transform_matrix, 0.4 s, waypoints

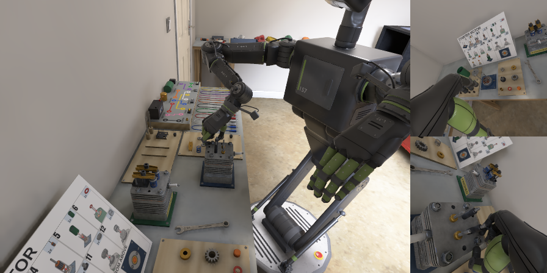R 426 -127 114, 6 -16 -98, 98 19 3, 12, tips 17 28 106, 17 67 107, 7 44 74, -10 40 65, -22 40 58. L 405 344 339, 0 0 -100, -100 0 0, 96, tips 15 12 123, 21 -106 124, 4 -106 125, -13 -107 122, -28 -104 102. Base. Camera 780 530 652, -36 -74 -56, -90 43 2
right matrix: -0.177 0.982 0.062 0.426 0.969 0.185 -0.163 -0.127 -0.172 0.031 -0.985 0.114; gripper: 0.012; thumb: 0.017 0.028 0.106; index: 0.017 0.067 0.107; middle: 0.007 0.044 0.074; ring: -0.010 0.040 0.065; little: -0.022 0.040 0.058
left matrix: 0.001 -1.000 -0.002 0.405 -1.000 -0.001 -0.002 0.344 0.002 0.002 -1.000 0.339; gripper: 0.096; thumb: 0.015 0.012 0.123; index: 0.021 -0.106 0.124; middle: 0.004 -0.106 0.125; ring: -0.013 -0.107 0.122; little: -0.028 -0.104 0.102
base: 0.000 0.000 0.000

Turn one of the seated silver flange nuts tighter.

right matrix: -0.301 0.950 0.085 0.427 0.937 0.311 -0.157 -0.126 -0.176 0.033 -0.984 0.114; index: 0.017 0.066 0.107; ring: -0.010 0.040 0.066; little: -0.021 0.039 0.059
left matrix: 0.001 -1.000 -0.003 0.405 -1.000 -0.001 -0.003 0.345 0.003 0.003 -1.000 0.339
